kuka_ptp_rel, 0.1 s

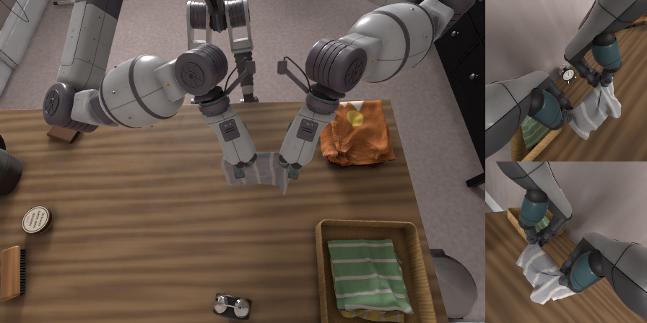R joints 91 20 -61 116 41 -97 56, 653 115 1027, -1 2 -100, 94 35 0, 0, tips 23 42 154, 30 62 155, 4 60 153. L joints 86 64 -53 124 65 -73 35, 658 232 1030, -2 -3 -100, -93 36 1, 0, tips 21 -46 153, 31 -63 155, 6 -61 153. Torso joints 444. Base. Camera 927 149 1641, -41 -5 -91, 1 100 -6

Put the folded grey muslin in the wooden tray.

R: PTP_REL {A1 -0.03, A2 0.09, A3 0.05, A4 0.10, A5 0.03, A6 0.02, A7 0.00}
L: PTP_REL {A1 0.06, A2 -0.08, A3 -0.02, A4 0.06, A5 -0.07, A6 -0.12, A7 0.09}
SET_base({forward 2.0, left 15.1, turn_left 0.04})
